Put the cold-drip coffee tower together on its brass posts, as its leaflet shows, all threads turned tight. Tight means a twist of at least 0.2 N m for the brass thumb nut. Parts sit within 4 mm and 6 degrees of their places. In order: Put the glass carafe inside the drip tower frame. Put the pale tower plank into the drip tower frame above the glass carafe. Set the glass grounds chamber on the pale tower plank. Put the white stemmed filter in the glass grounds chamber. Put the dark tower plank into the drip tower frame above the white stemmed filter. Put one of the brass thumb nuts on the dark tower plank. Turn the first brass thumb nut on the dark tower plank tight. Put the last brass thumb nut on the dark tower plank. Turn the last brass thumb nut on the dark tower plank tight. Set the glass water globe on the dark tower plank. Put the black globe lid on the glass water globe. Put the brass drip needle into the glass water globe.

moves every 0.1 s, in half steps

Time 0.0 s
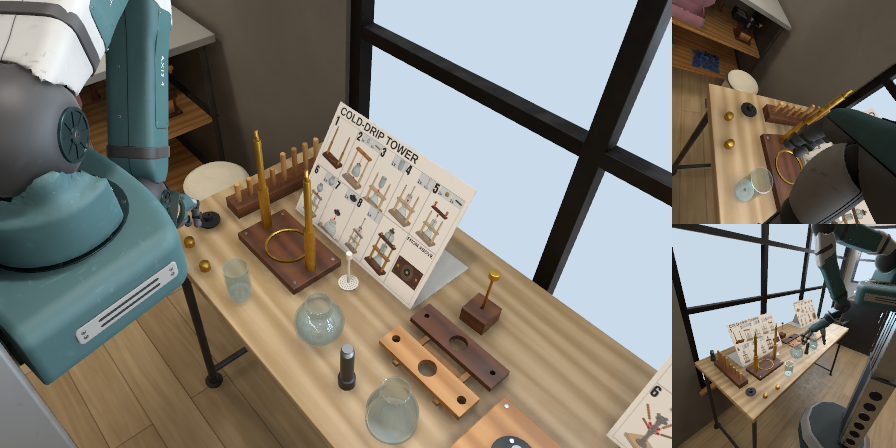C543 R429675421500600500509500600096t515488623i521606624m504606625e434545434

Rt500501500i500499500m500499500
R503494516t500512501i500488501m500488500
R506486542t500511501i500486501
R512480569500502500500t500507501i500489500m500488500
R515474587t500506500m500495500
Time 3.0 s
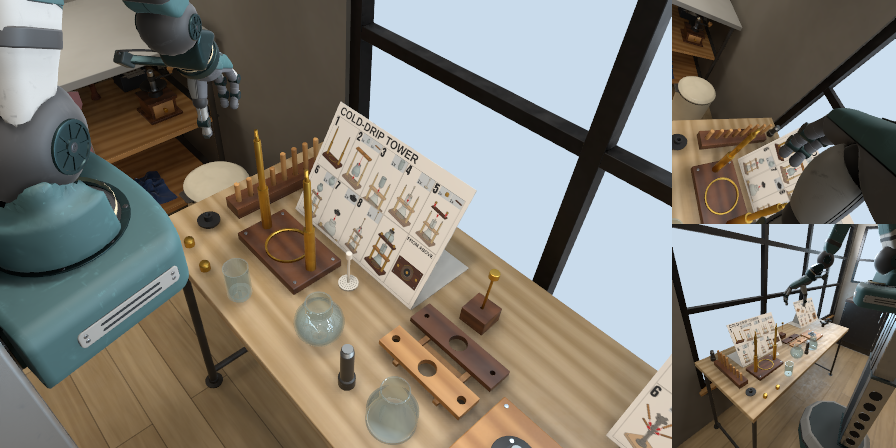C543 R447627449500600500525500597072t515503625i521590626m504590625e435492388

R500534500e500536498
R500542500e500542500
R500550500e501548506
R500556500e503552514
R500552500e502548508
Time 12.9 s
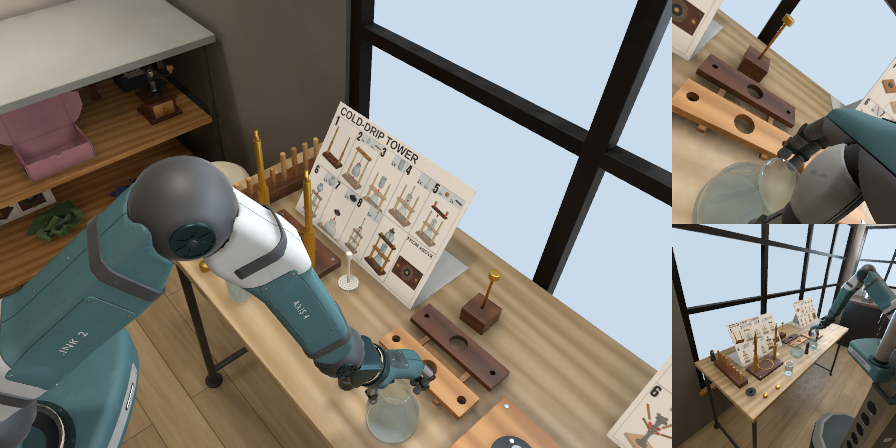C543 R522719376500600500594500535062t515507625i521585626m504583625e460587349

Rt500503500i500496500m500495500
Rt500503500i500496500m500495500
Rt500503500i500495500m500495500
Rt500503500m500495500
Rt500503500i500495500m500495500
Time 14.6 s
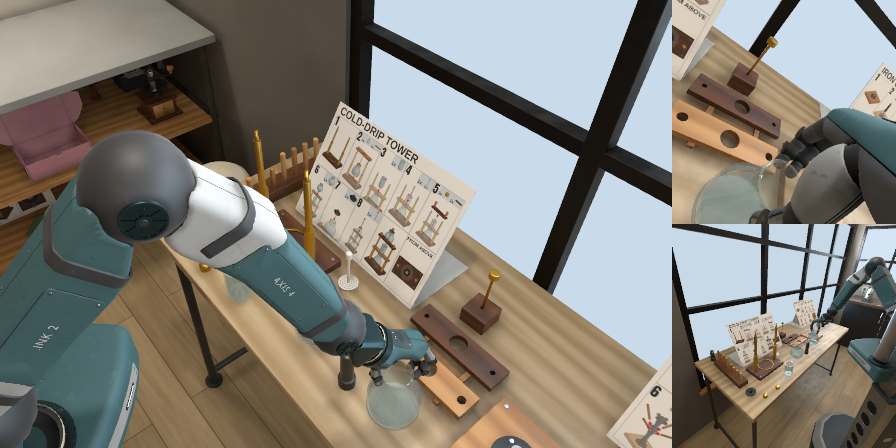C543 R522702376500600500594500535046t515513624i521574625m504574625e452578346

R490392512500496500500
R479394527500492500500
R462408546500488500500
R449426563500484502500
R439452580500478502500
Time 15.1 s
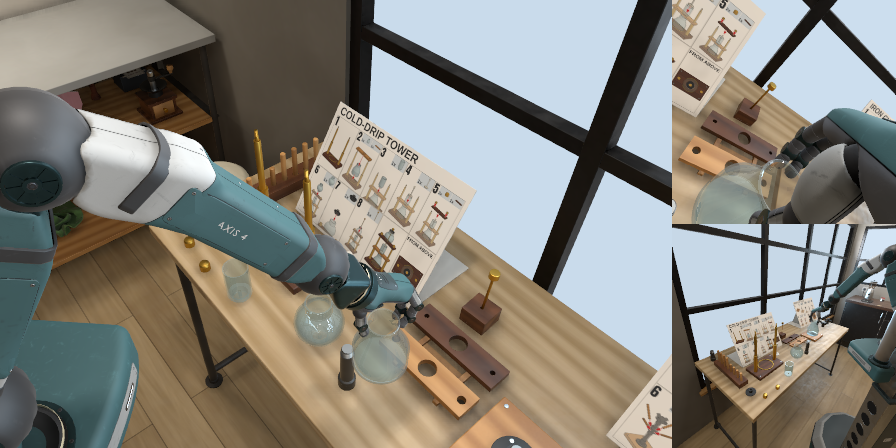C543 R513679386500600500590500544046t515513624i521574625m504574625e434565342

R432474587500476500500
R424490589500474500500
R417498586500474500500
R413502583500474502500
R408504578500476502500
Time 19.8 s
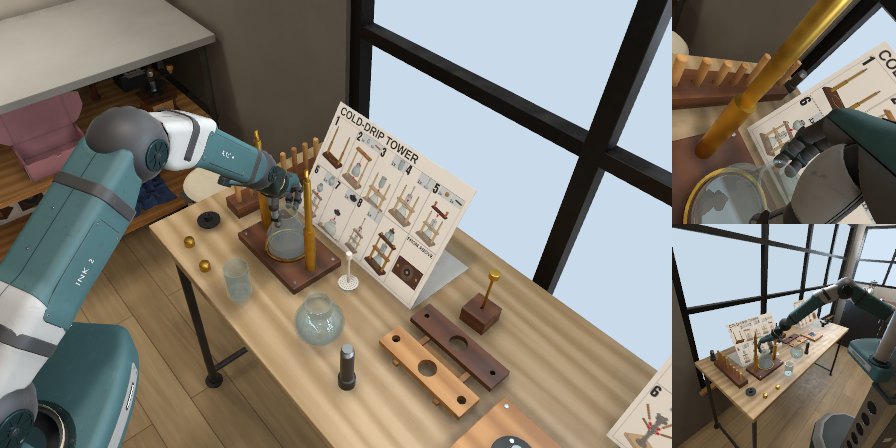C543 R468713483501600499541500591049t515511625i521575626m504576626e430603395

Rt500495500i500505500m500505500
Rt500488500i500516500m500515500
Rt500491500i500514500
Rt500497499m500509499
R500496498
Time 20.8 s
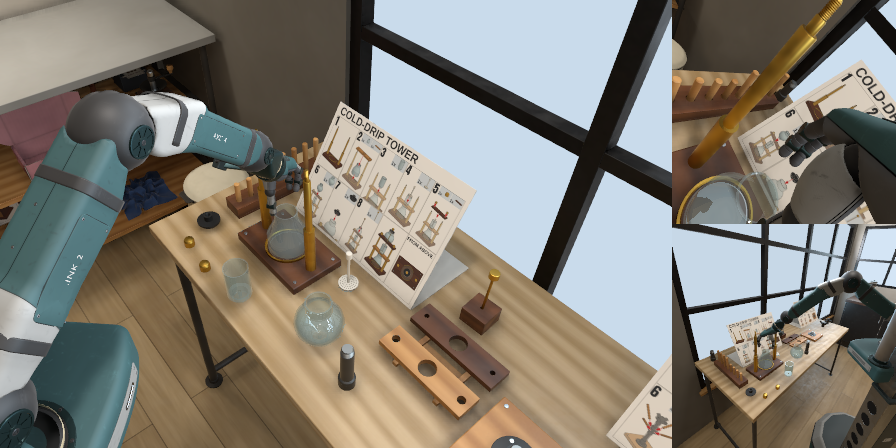C543 R467701482501600499541500591072t515503624i521591626m504591625e429595391

R464432452
R448462433
R437490419498496502500
R431512410
R431524410498496500500
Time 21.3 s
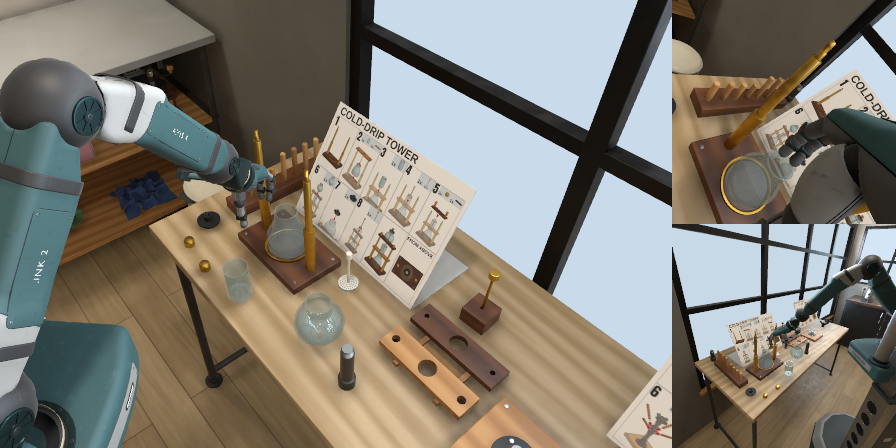C543 R452694463501600500539500592072t515503624i521591626m504591625e421579380

R436526417500496500500
R443524428500496500500
R452518442498496502500
R465514456
R481508475
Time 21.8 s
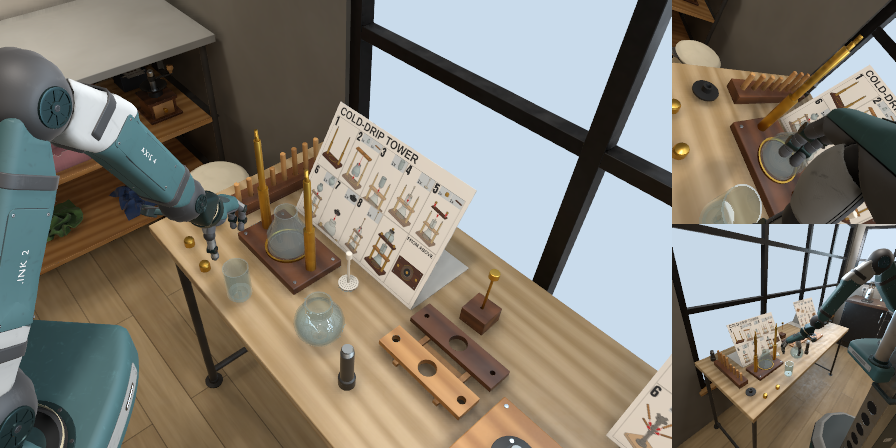C543 R440699447500600500536500593072t515503624i521591626m504591625e416573374

R492504489
hold
hold
B500500499
B504500493
B511500480
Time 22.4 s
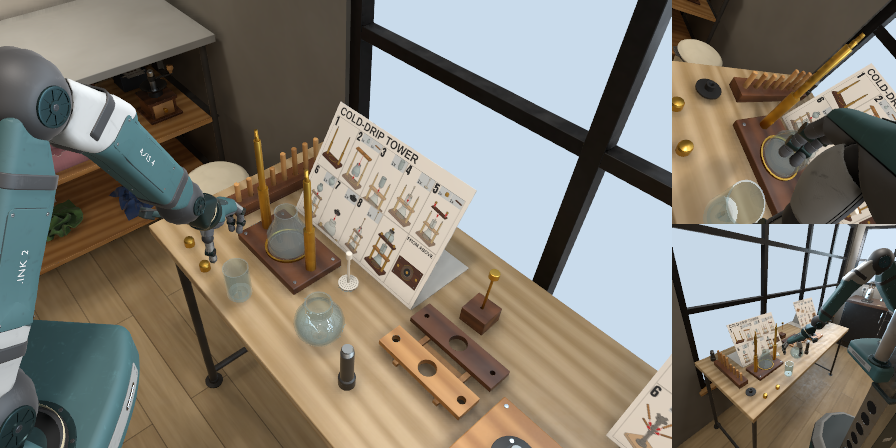C543 R441699447500600500536500593072t515503624i521591626m504591625e417573374

B520499461
R506500499 B527498441
B534497427
B539496417
R502500498 B542495412
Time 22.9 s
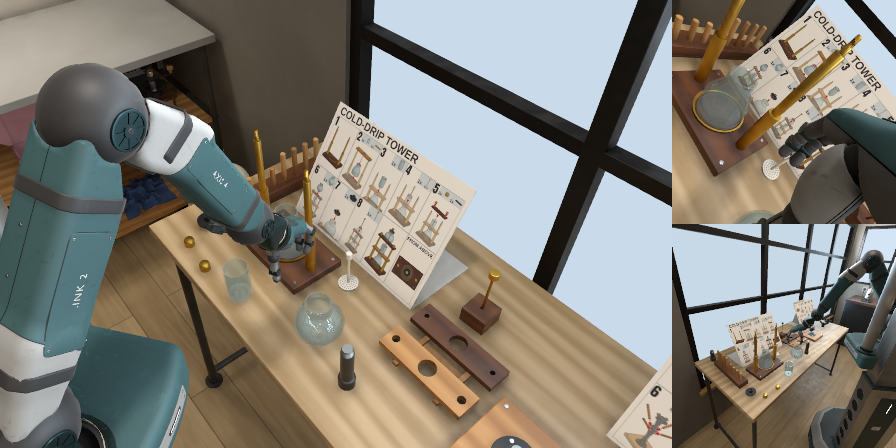C543 R479699431500600500553500585072t515503624i521591626m504591625e438573365

B543495411
B543495415
B541495421
B537496429
B531496443
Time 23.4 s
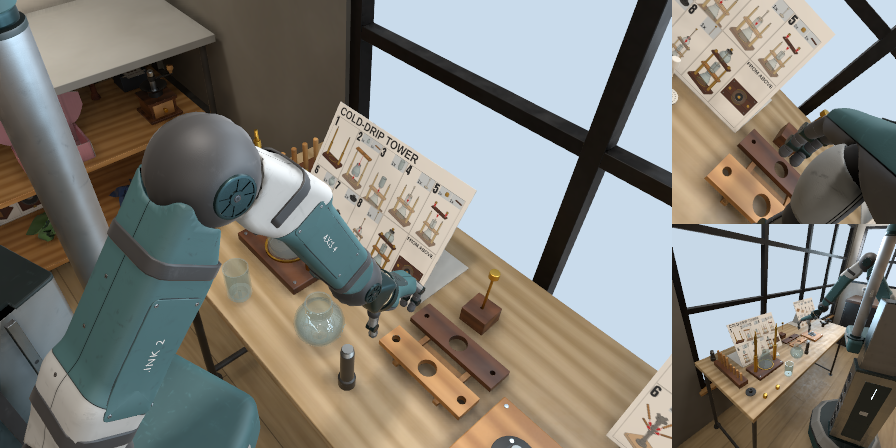C543 R523699398499600500574501567072t515503624i521591626m504591625e467573345

B523497458
R496500503 B515497474
hold
hold
R498498502
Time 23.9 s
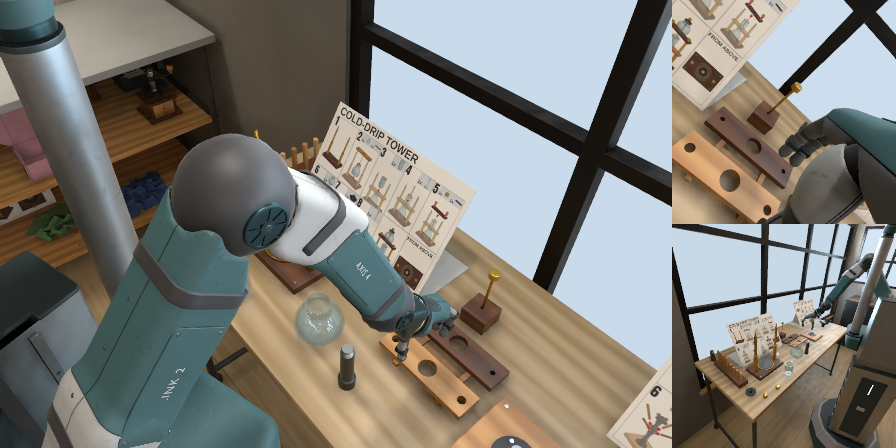C543 R532699388500600500578500563072t515503624i521591626m504591625e475573337

R500498500
hold
hold
hold
R507518507 B500500500
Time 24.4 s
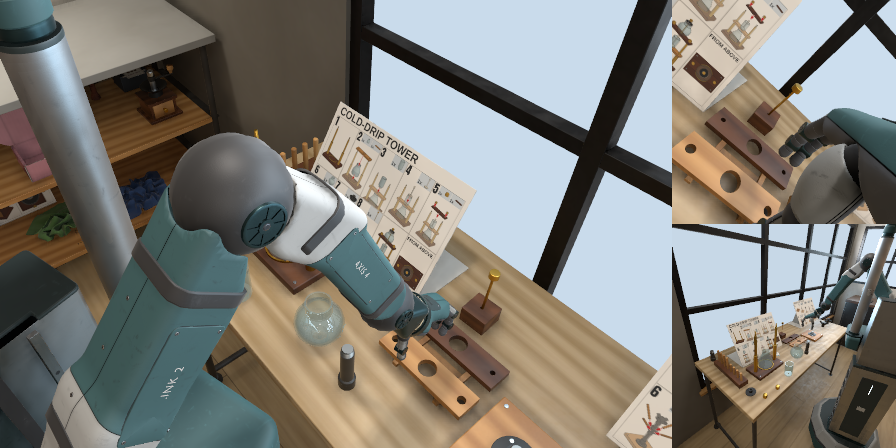C543 R532699389500600500578500563072t515503624i521591626m504591625e475573337

R515538515
R524558526500498500500
R527570531
R529576531
R529574531
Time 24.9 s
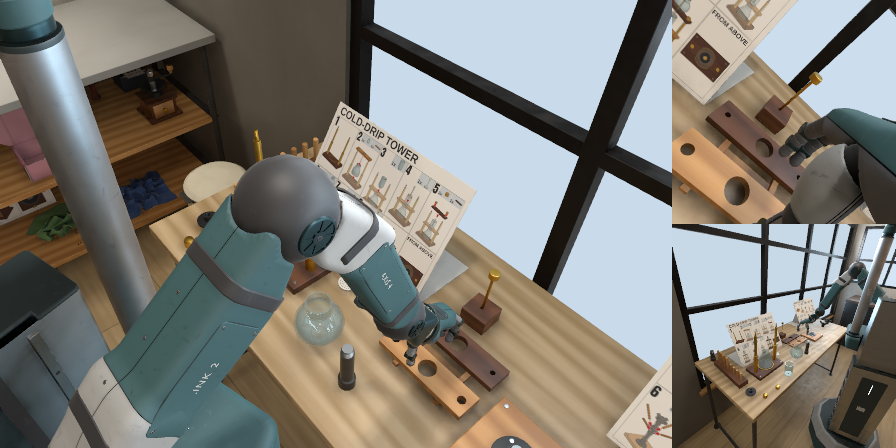C543 R538716395499600500577501563072t515503624i521591626m504591625e484584346

R526564527502498498500
R520550520
R511528512
R503510504
hold
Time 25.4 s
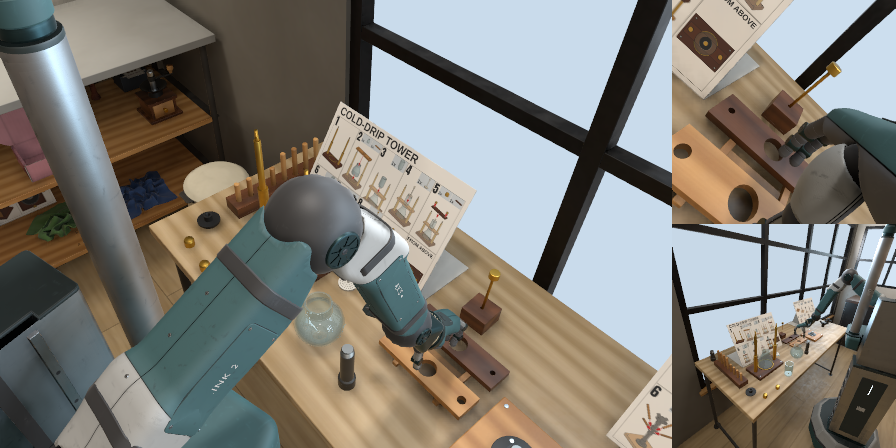C543 R542724399500600500577500564072t515503624i521591626m504591625e490594351

hold
hold
R496516501
R492532502500502502500t501504500i500497500m500498500
R492552502t501500500i500501500m500499500
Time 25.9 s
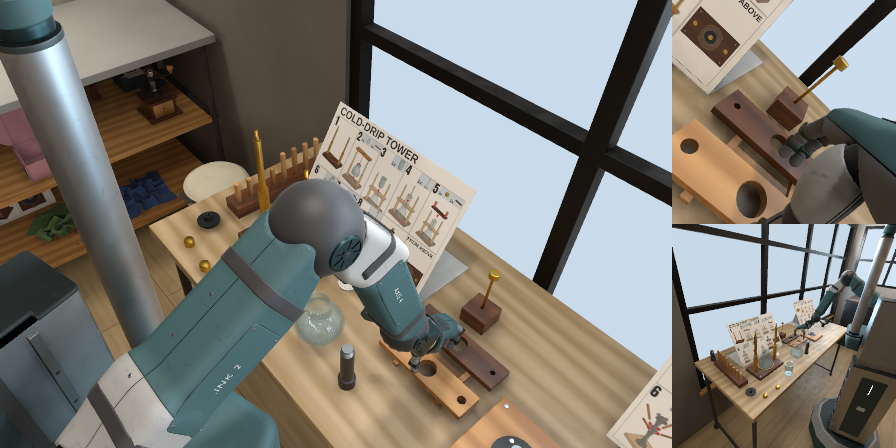C543 R541729399499600500577500564070t515505625i521589626m504590625e491597352

R496560501t501504500i500498500m500498500
R496558501t500499500i500501500m500501500
R498544500
R500524500m500501500
hold
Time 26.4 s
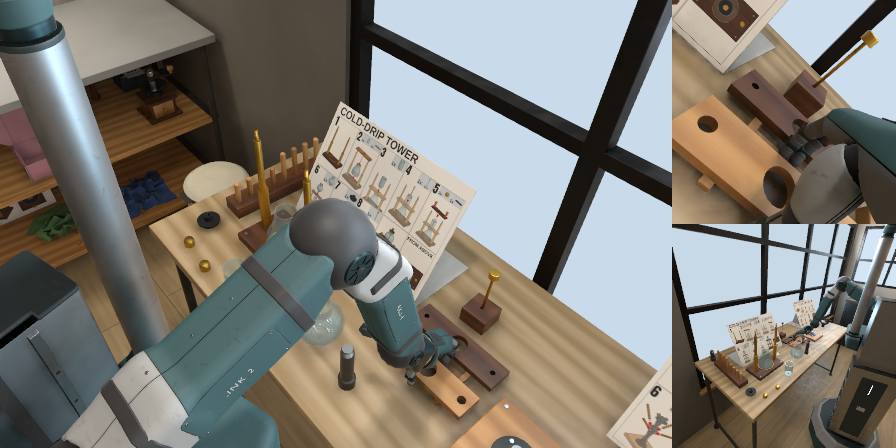C543 R541740400499600500577500564071t515504625i521590626m504590625e494606355

hold
hold
Rt500504500i500496500m500495500
hold
Rt500504500i500496500m500495500
Rt500504500i500496500m500495500
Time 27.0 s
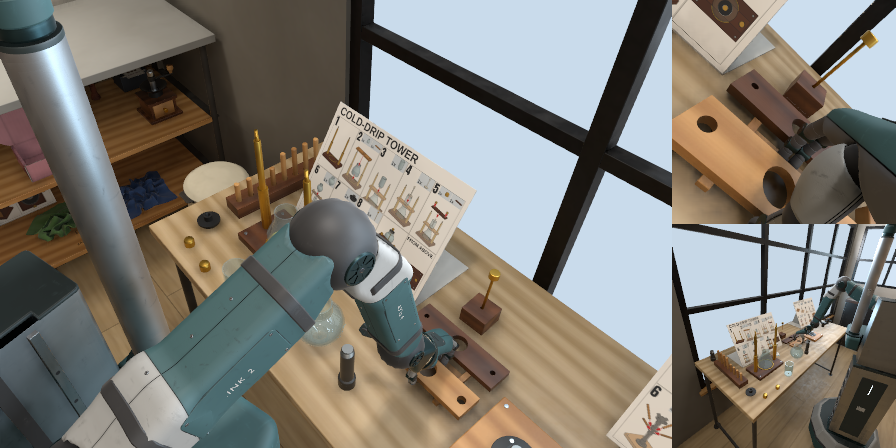C543 R541740399499600501577500564062t515508625i521586626m504585625e494606355

Rt500504500i500496500m500495500
Rt500504500i500495500m500495500
Rt500499500i500495500m500495500
Ri500495500m500501500
Rt499500500i499500500m499500500
Rt500514499i500494499m500497499
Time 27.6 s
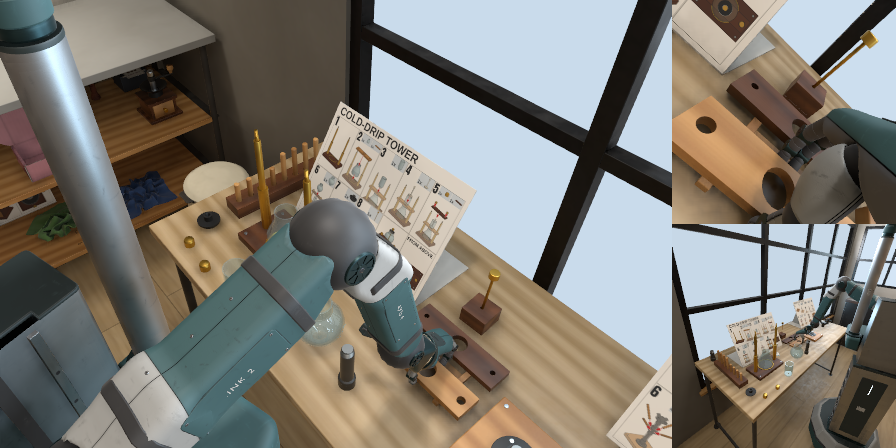C543 R541740400499600501577500564057t515509625i521580626m504581625e494606355

Rt501527496i499486498m500491499
Rt503535493i500479496m501489498
R500490500t503533493m500489498
R500470500t503534492i499477495m500486497
R500446502
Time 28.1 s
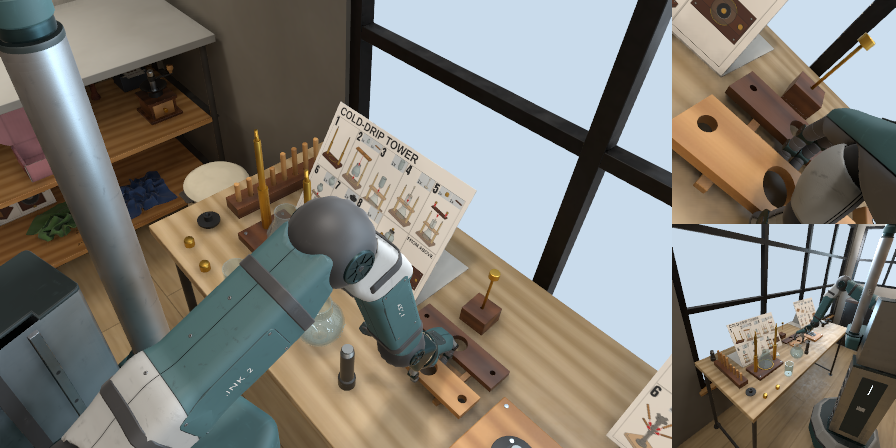C543 R541737399499600501577500564052t515513624i521579625m504580625e494604355

R499422504500500500500
R500406510
R503392516500498500500
R505386524
R508384531500496500500
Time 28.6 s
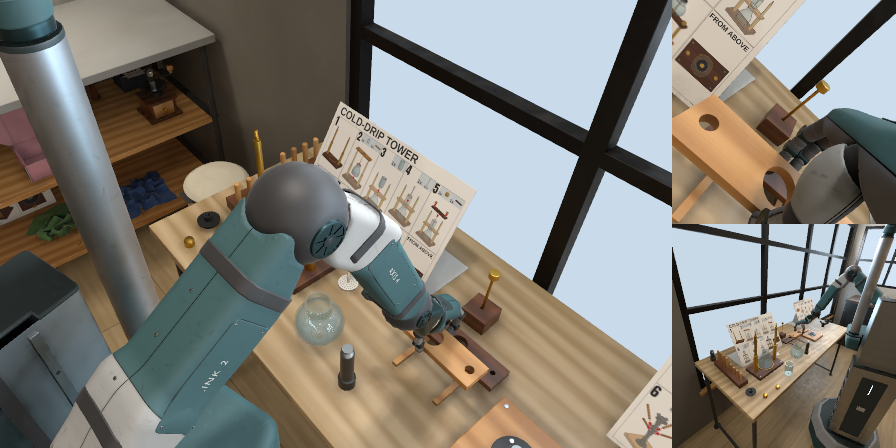C543 R541713403499600501577500564052t516513625i520579625m503579625e485588349

R509388537500496500500
R510390541500496500500
R509390545500494500500
R510390549
R510392549500496500500
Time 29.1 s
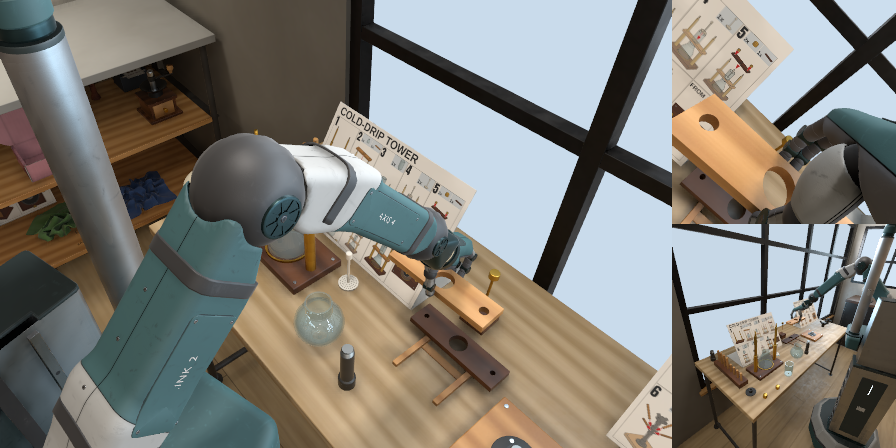C543 R544685413500600501574500568052t516513625i520579625m503579625e476577344

R511392547500496500500
R511396545500496500500
R508404541500496500500
R507418535500496500500
R506436527t501534492m501487497
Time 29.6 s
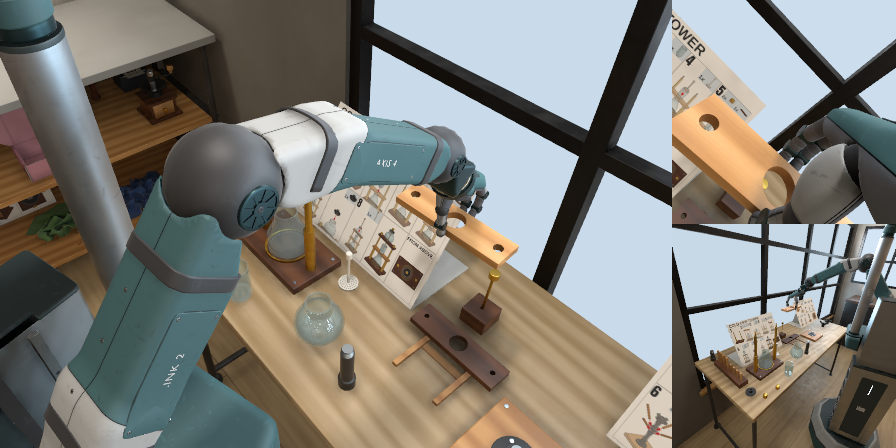C543 R546660424499600501571500570052t516513625i520579625m503579625e472574342

R504458518500498500500
hold
R498494502
hold
hold
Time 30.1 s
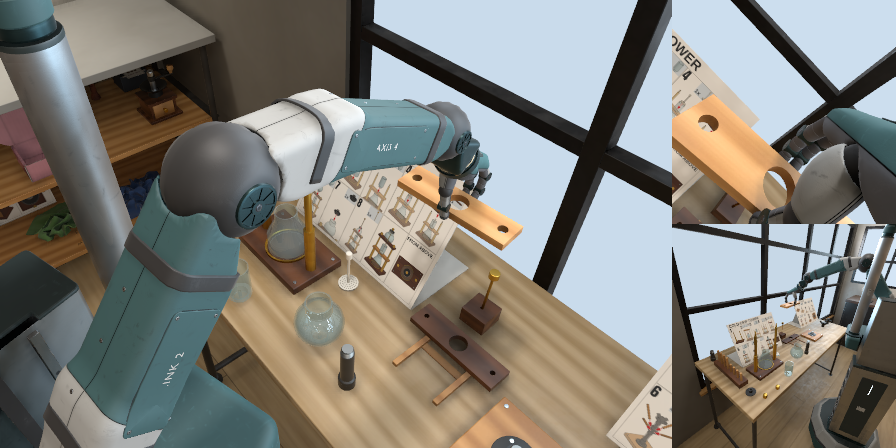C543 R547655426499600501571500571052t515513625i520579625m504579625e471574343

R500500500 B498500500
B492500499
B482500498
B472500496
B463500494
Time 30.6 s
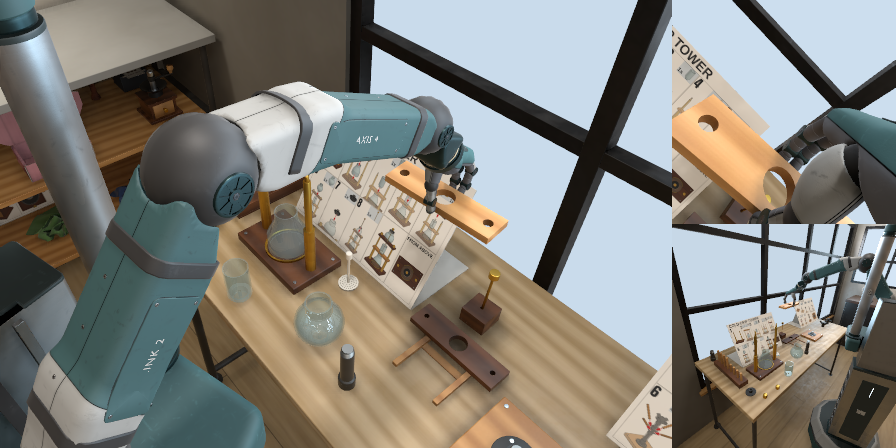C543 R540655431499600501571500571052t515513625i520579625m504579625e466574346

B455501492
B448501491
B441501492
B435501494
B431501493
